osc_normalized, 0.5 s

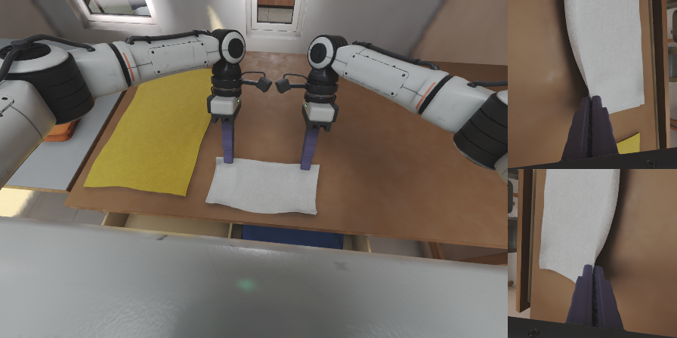R 443 -99 183, -47 0 -88, 88 0 -47, 2. L 443 104 183, -47 0 -88, -88 0 47, 2. Base. Head 6 60. Camera 136 7 671, 50 5 -87, 10 -100 0

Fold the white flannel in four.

[0.083, 0.002, -0.076, 0.003, 0.078, 0.001, 0.92, 0.086, 0.000, -0.077, 0.000, 0.088, 0.002, 0.99, 0.000, 0.000, 0.000, 0.000, 0.000]
